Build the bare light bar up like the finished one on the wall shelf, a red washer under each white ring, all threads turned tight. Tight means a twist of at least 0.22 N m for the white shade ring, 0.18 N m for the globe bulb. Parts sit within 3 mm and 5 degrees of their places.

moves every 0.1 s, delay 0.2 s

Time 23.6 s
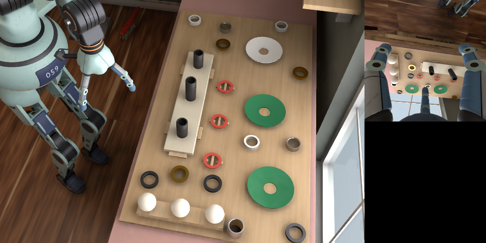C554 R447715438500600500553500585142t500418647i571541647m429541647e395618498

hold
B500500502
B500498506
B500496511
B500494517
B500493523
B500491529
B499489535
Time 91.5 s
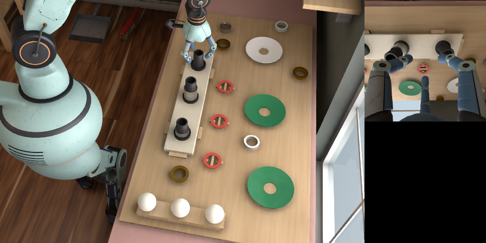C554 R514755508500600500566500575060t500462647i533519647m467519647e453632496

B564503501
B562503500
B557502500
B549501501
B540501501
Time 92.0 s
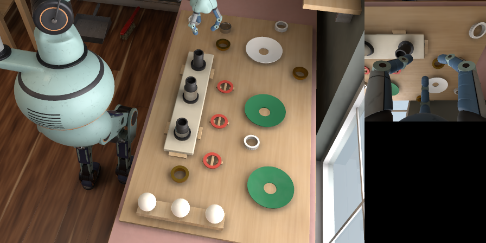C554 R521755543500600500566500575060t500462647i533519647m467519647e459632531

B530501500
B518501500
B507500500
hold
hold
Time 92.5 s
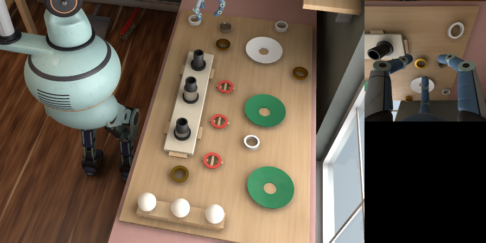C554 R525755564500600500566500575060t500462647i533519647m467519647e463632551

hold
hold
hold
hold
hold
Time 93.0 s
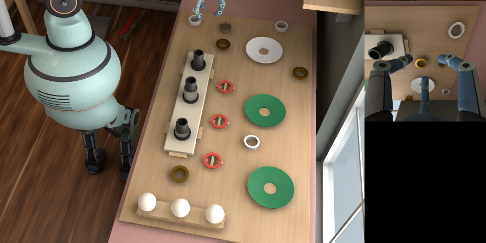C554 R525755563500600500566500575060t500462647i533519647m467519647e463632550

R505504504t500497500i502501500m498501500
R511508509
R519515515500501500500t500498500i502501500m498501500
R527521520m499501500
R533527526500501500500
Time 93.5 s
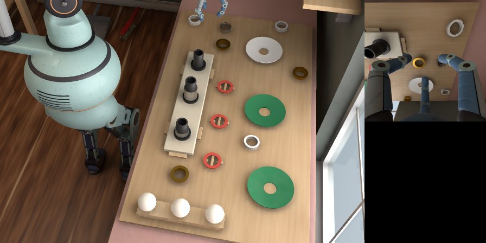C554 R527756564500600500566500575063t500460647i534520647m466519647e465634552

R537531529
R531531525500501499500
R522529518
R511521509501501499500
R504514503
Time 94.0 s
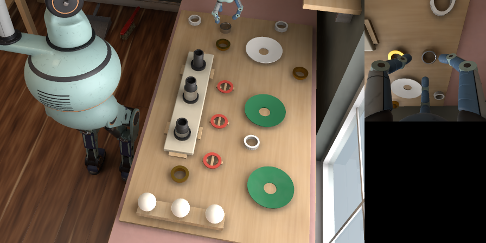C554 R545772578499600499567501574064t500460647i535520647m465520647e480653559

R501506501
R500502500
R500500500
hold
R500501500
R500505500
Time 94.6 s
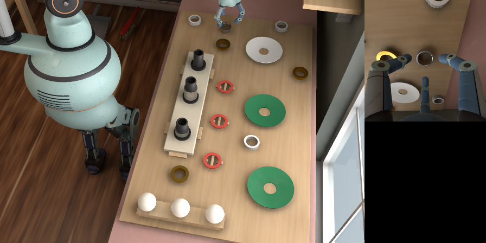C554 R547778580500600500568500573064t500459647i535520647m465520647e483659560

R500511500
R500517500
R500520500
R500517500
R500511500
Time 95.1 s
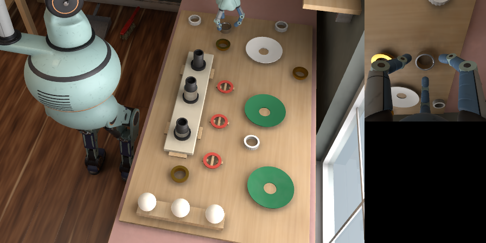C554 R547783580500600500568500573064t500460647i535520647m465520647e484662561

R500505500
hold
hold
Rt500512500i490494500m510494500
hold
Rt500508500i493496500m507496500
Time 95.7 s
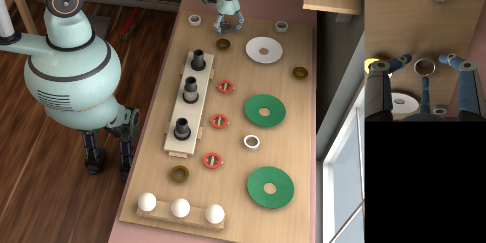C554 R547787580500600500568500573064t500460647i534520647m465520647e486665562

Rt500509497i488493496m511493496
Rt500517493i479488490m521488490
hold
Rt500516494i481488491
Rt500516494i480488491m521489491
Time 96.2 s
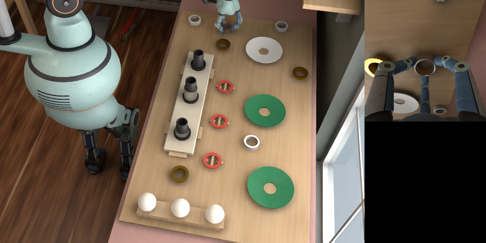C554 R547787580500600500568500573040t500472646i524514646m475514646e486665562

Ri480487490
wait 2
R500494500i480488491m520489491
R499487498
R497481490
R494478480
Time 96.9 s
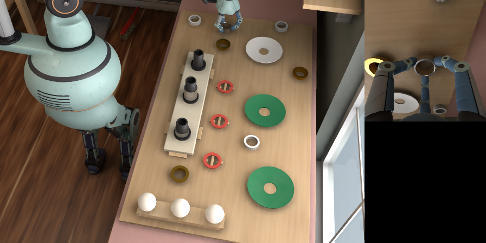C554 R547787580500600500568500573040t500472646i524514646m475514646e485665561

R491478467500499500500
R487481457t500515494i481488491
R485482450m519490491
R485482448
R485482449499499501500
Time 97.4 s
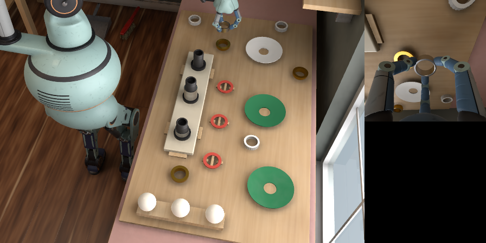C554 R543776566501600501567499574040t500472646i524514646m475514646e481652554

R485482450
R485482450
R486483451500499500500
R488486459
R490489469
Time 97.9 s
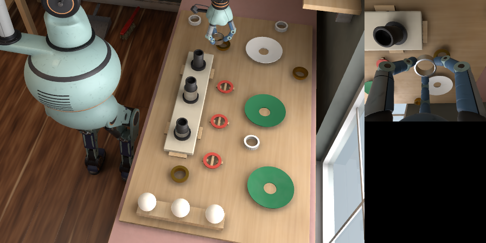C554 R534766539500600500566500575040t500472646i524514646m475514646e475639540

R494492480
R497495488
R499498494
hold
hold
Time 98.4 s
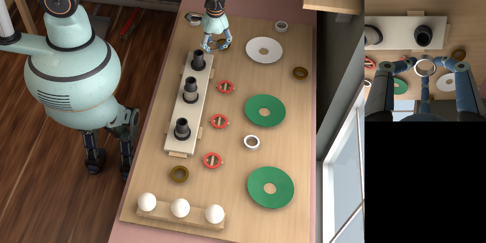C554 R529760523500600501566499575040t500472646i524514646m475514646e471634532

hold
R493501502
R486502503502500500500
R477502504504500500500
R472503505504500500500
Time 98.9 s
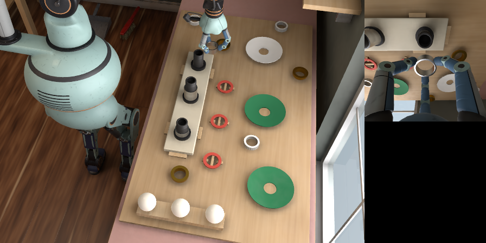C554 R527760523500600501566499575040t500472646i524514646m475514646e470633532

R476507504504500500500
R484510503
R493512501501500501500
R498514500
R500519500
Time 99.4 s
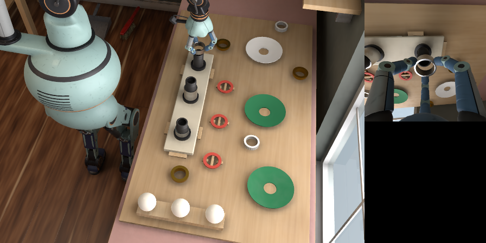C554 R516764526500600507566494575040t500472646i524514646m475514646e467630532

R500524500
R499527501t500516493i480488490m521489491
R499525501
R499517501t500517494i480487490m522489491
R499510501t500513496i484490493m517491494
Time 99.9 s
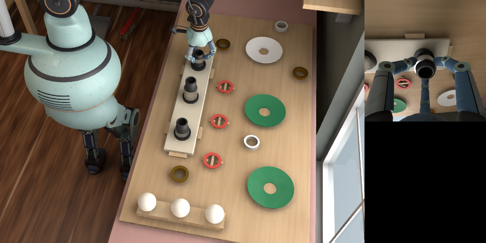C554 R516775525500600507566495575040t500472646i524514646m475514645e474636532

Rt500504499i495496498m506497498
Rt500499500i501500500m499500500
Rt500497500i503501500m498502500
Rt500495500i504502500m497502500
hold
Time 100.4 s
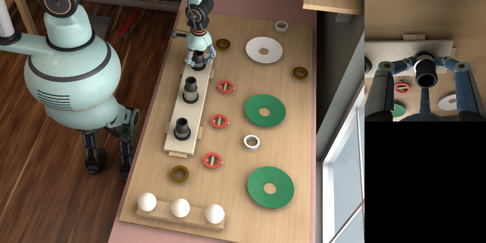C554 R516779525500600507566495575043t500471646i525515646m473515646e477640532

hold
Ri502501500
Rt500498500i502501500m499501500
Ri502501500
hold
Ri501500500m499501500
hold
R500499500
R500494500
R500487500t500493500i506503500m494504500
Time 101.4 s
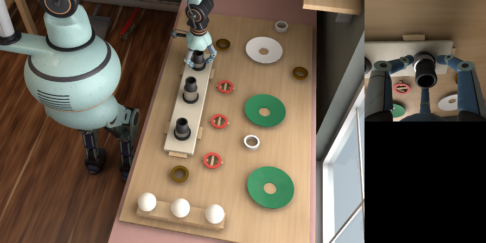C554 R516779526500600507566495575054t500465646i530518646m470517646e477640532

R500475500t500489500i509505500m491506500
R500466501
R505461506500501500500
R510464511499502500500
R518478520499503500500
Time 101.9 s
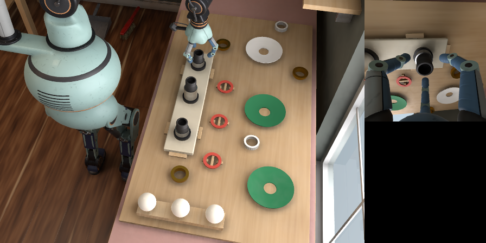C554 R516769526500600507566495575071t500455646i537521646m462522646e471633532

R525495528498504501500m499500501
R531511534498505501500
R534521537498506500500
R533525538498506500500
R531526536498506499500
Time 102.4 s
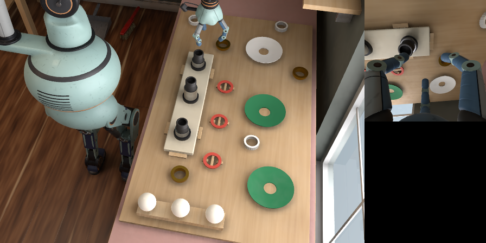C554 R527761538500600504570497571076t500454646i539522646m460523647e470633539

R525527528498505499500
R517526519499503499500
R508519509
R503512503
hold
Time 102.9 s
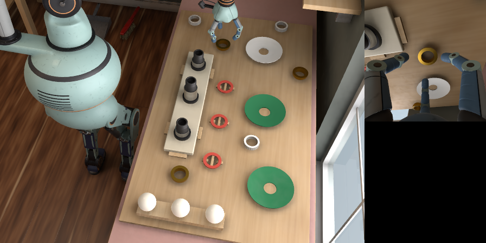C554 R542775554499600500577501564076t500454646i539522646m460523647e482650548

R500502500
hold
hold
R499505499
R499511499
R500517500
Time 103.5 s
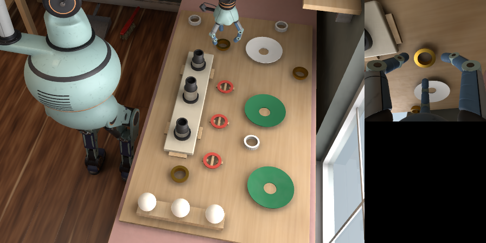C554 R543778555500600500577500564076t500454646i539522646m460523647e483652549

R500520500
R500517500
R500510500
R500505500
hold
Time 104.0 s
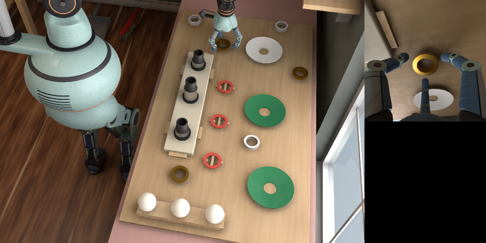C554 R543786554500600500577500564076t500454646i539522646m460523647e486657549

hold
Rt500506501i495497501m505497500
Rt500512501i490494501m510494500
Rt500512500m511494500
Rt500505499i494496499m507496499
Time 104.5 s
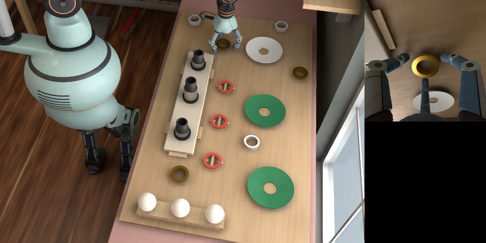C554 R542787554500600500577500564071t500457647i537521647m462522647e487658549

Rt500515495i481489493m519489493
Rt500516495i480489492m520489492
Rt500516495i480489492m519489493
hold
Rt500514496i481490493m517489494
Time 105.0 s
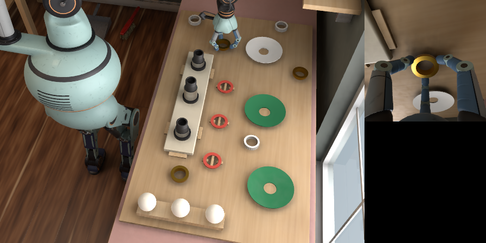C554 R542787554500600500577500564051t500466646i529516646m471517646e487658549

Rt500513496i482491494m516490494
Ri483491494
R500499500t500512497m515491495
R500494500i484491495
R499486499
R496475496i485492495
R492467492500499501500t500511497m514491496
R484464481500497500500i486492495m513492496
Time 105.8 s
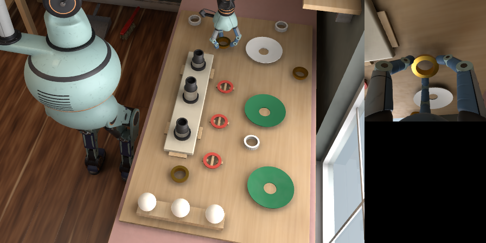C554 R542785554500600500577499564051t500466646i529516646m471517646e486656549

R475465470499495500500t500510497
R468469463499494500500i487493496m512492496
R466476461500494501500t500509497i488493496m512493496
R467480462500494501500
R471483466500495501500
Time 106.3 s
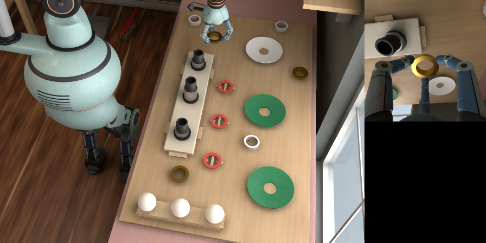C554 R530765540501600500572499570052t500466646i529517646m470517646e474638542

R477492474499496501500
R483501482499497501500t500511497i486492495m513492495
R491507490m514491495
R497509496
R500507499
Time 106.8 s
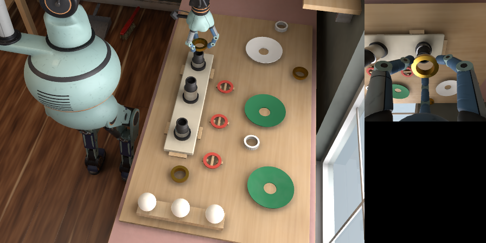C554 R518760526500600500566500575052t500466646i529516646m470517646e465629535

hold
hold
hold
R500505500
R500510500
R501513500
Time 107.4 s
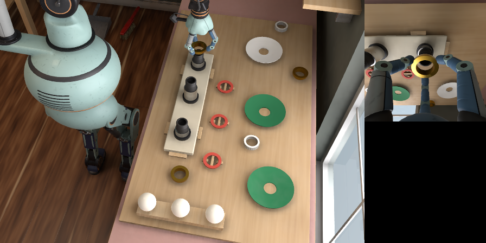C554 R517763525500600500566500575052t500466646i529516646m470517646e466630534

R501515500
R500519500
R499521500
R500515500
R500508500t500509498i489494497m510494497
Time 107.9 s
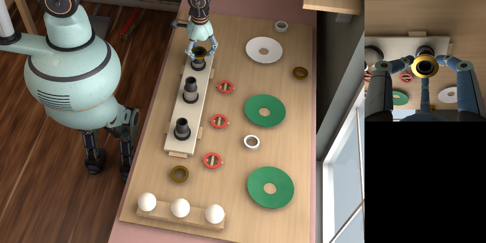C554 R517771525500600500566500575052t500466646i529516646m470517646e472634534

Rt500503499i496498499m503498499
Rt500499500i501501500m499501500
Rt500497500i503502500m497502500
Rt500495500i504502500m496502500
Rt500493500i506503500m495503500
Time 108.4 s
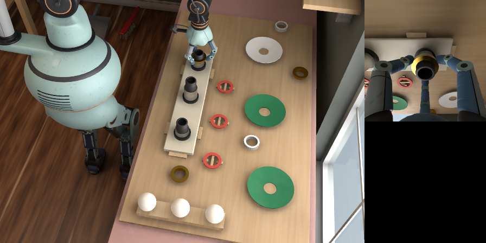C554 R517775525500600500566500575053t500465646i530517647m470517646e474637534

Rt500496500i504503500
hold
hold
hold
R500493500
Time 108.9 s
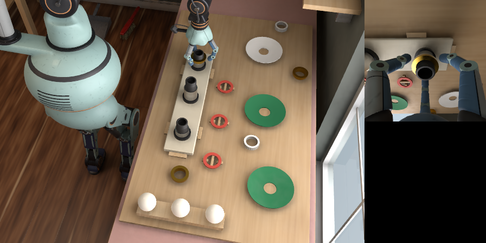C554 R517775525500600500566500575067t500459646i536521647m464521646e474637534

R500484500t500495500i504502500m496502500
R499472498
R499462493t500496500
R497460480
R495467466500499500500
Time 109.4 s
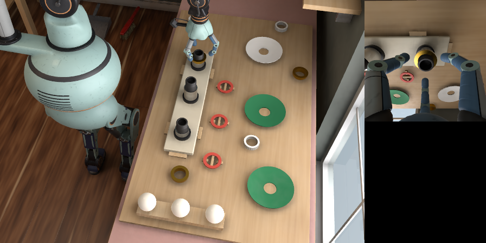C554 R517766525500600500566500575074t500455646i539522647m461522646e470633534

R494481452
R493493442
R492501440
R491504439
R491505437
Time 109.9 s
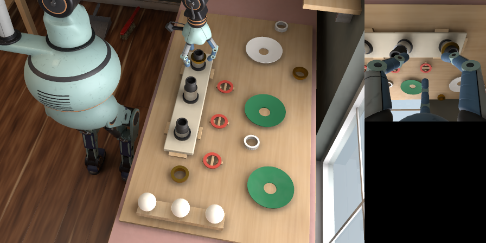C554 R513754502500600501565499576075t500454646i540523647m460523646e461625524

R491504438
R491505438499499500500
R491505439
R491505438
R491504438
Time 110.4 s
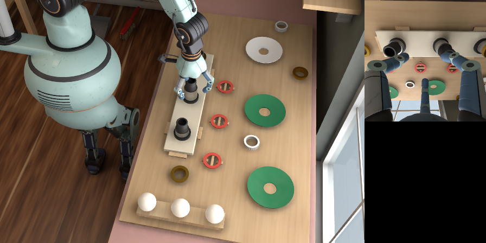C554 R508756468500600501565499576075t500454646i540523647m460523646e462629506

R491504438
R492505438
R491505438
R491508439498499500500
R492518445
